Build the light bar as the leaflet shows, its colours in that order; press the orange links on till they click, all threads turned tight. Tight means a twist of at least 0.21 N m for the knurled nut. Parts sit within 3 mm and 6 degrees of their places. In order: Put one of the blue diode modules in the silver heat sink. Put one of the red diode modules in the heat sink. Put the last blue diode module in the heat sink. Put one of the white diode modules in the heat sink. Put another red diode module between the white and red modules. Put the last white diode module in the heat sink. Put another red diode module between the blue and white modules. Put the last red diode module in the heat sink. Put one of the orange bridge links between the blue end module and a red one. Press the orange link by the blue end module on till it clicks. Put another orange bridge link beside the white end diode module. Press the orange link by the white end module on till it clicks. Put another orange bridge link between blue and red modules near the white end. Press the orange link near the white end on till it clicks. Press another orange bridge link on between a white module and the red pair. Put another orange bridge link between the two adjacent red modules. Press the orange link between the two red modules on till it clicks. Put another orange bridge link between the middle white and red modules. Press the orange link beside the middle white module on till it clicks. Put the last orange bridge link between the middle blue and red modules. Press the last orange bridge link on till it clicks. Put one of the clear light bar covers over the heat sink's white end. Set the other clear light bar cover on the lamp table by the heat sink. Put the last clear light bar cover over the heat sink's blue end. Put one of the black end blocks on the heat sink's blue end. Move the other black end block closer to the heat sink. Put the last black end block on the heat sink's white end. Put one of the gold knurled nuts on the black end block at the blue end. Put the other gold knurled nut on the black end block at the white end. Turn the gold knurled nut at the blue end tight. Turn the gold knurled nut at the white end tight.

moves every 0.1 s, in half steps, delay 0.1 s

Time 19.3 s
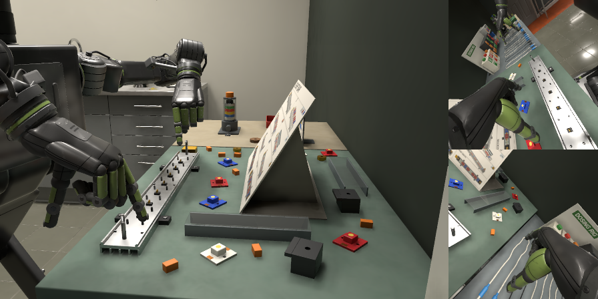C515 R457551359500600500599500514072t515488623i515605624m506544575r490540566l479539560e372520313 L474551470500600500499500600072t515512623i515394624m506456574r490460566l478461560e450519562

Rt500512502i500483502 L524482500500496500500t500488502i500511502
R500500500i500484501 L557484499498492499500t500486501i500513501
Rt500512500i500489500 L588488500498490499500t500488500i500513500
Rt500509500i500489500 L606494503500486500500t500490500i500511500
Rt500509499i500488500 L610496514500484500500t500488500i500512500
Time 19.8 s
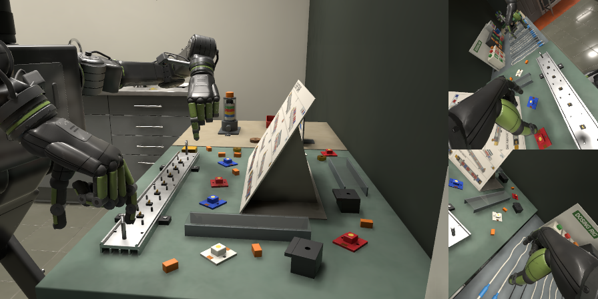C515 R457551359500600500599500514050t515501625i515587625m506544575r490540566l479539560e372520313 L486548470500600500493500600049t515497625i515410625m506456574r490460566l478461560e455520558

Rt500510500i500489500 L592498546501482498500t500487500i500512500e505494497
Rt500510500i500489500 L566498579501480498500t500490500i500512500
Rt500510500i500494500 L532496603500478497500t500491500i500511500
R496496502500500500500t500509500i500495500 L506498612500480497500t500492500i500505500
Rt500509500 L491500614500480500500t500501500
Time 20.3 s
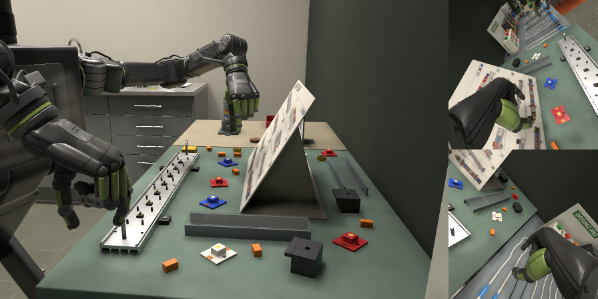C515 R458551359500600500599500514026t515516625i515570626m506544575r490540566l479539560e372520313 L508548486500600500475500597024t515481625i516428626m506457574r490460566l478461560e453519559

Rt501511498i502485497m500500499r500500499l500501498 L483506613500480500500t501488497i501515496m500500499r500500498l500499498
Rt500503500i500499500m500500499l500500499 L480520608500480500500t500497500i500502500m500499500r499500500l500499500
Rt499501500m500499500 L478536601502480501500t501486497i501511497m500500499r500500499l501500499
Rm500500501r500500501 L483558586500482500500t499502501i499494502m500500501r500500501l501500501
Ri499503500 L486578570500484500500i499495501
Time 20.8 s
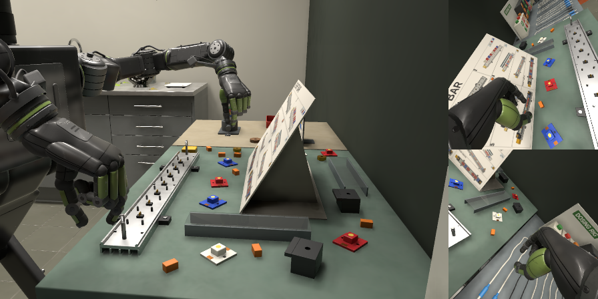C515 R457551359500600500599500514014t515526624i516565625m506544574r490540565l479539559e372520313 L504553517500600500457500590010t516471624i516437624m506456574r490460566l478461559e430511571

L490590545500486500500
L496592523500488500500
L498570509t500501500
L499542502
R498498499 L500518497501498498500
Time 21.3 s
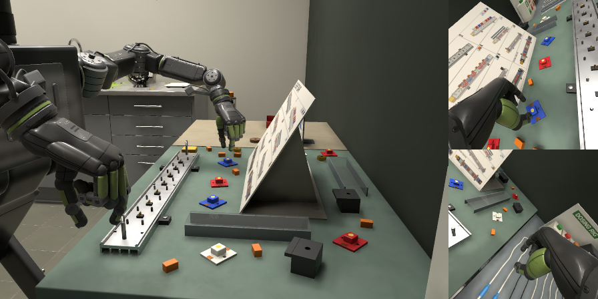C515 R457551359500600500599500514015t515526624i515568625m506544575r490540566l479539560e372520313 L502576529500600500447500585015t515474624i515432625m506456575r490460566l479461560e424508572

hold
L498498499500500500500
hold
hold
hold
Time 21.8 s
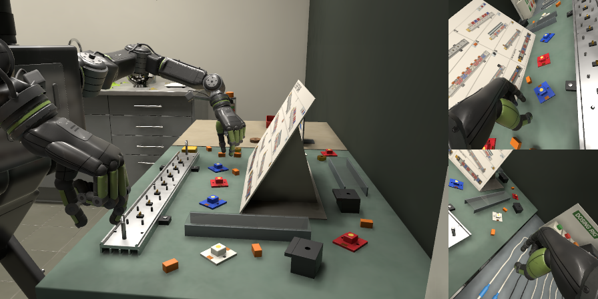C515 R457551359500600500599500514015t515526624i515568625m506544575r490540566l479539560e373520313 L502578529500600500446500584015t515474624i515432625m506456575r490460566l479461560e424508572

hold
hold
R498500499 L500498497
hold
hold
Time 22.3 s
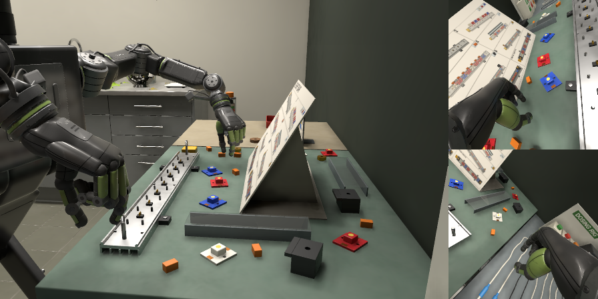C515 R457551359500600500599500514015t515526624i515568625m506544575r490540566l479539560e373520313 L502578529500600500446500584015t515474624i515432625m506456575r490460566l479461560e424508572

hold
L495484496
L491472486
L473472461500502500500
L456476435500504500500
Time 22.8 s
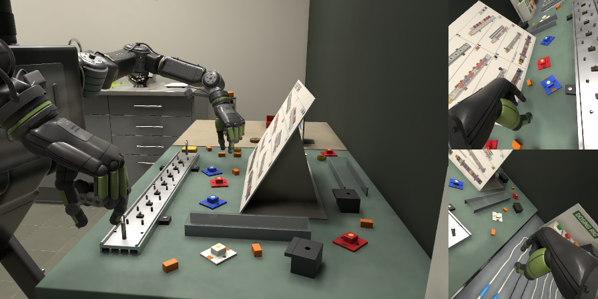C515 R457551359500600500599500514015t515526624i515568625m506544575r490540566l479539560e372520313 L501575526500600500446500584015t515474624i515432625m506456575r490460566l479461560e423508572

L448492423500504500500
L451510425500504500500
L471522454
L489526482
L497516497
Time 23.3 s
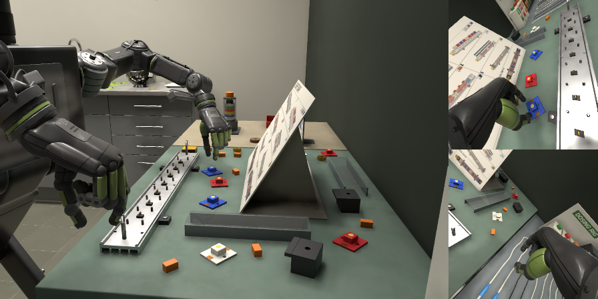C515 R457551359500600500599500514015t515526624i515568625m506544575r490540566l479539560e372520313 L490576510500600500449500586015t515474624i515432625m506456575r490460566l479461560e422506572

hold
hold
hold
L500500497
L502504494
L501506493
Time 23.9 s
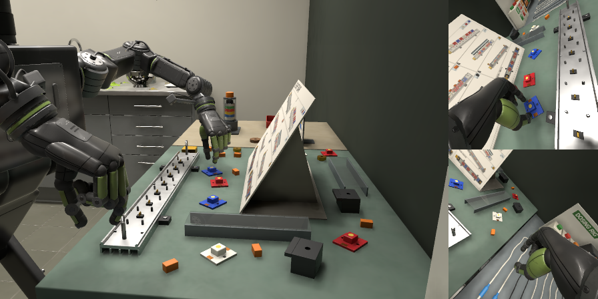C515 R457551359500600500599500514015t515526624i515568625m506544575r490540566l479539560e372520313 L490578509500600500449500586015t515474624i515432625m506456575r490460566l479461560e423506572

L500508494
L501508496
L501508496
L498510496
L500510497
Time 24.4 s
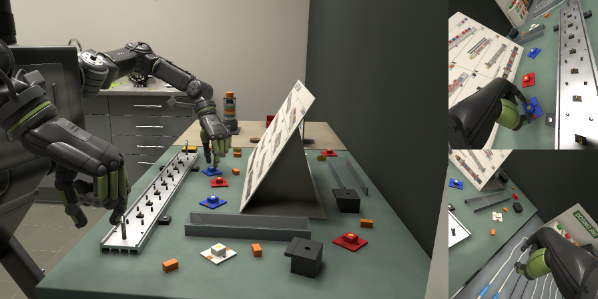C515 R457551359500600500599500514015t515526624i515568625m506544575r490540566l479539560e372520313 L491581508500600500449500586015t515474624i515432625m506456575r490460566l479461560e425507572

L500508497
L498508499
L498510499
L500510500
L500510500
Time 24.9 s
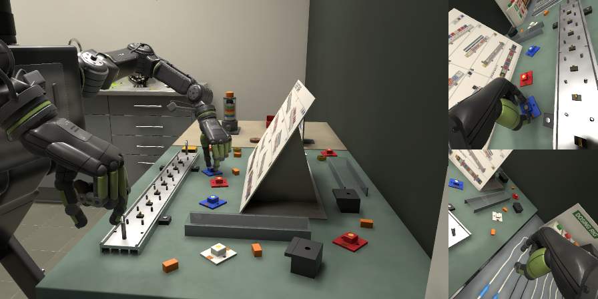C515 R457551359500600500599500514015t515526624i515568625m506544575r490540566l479539560e372520313 L491584508500600500449500586015t515474624i515432625m506456575r490460566l479461560e426508572

L500508500
L498498499
hold
hold
hold
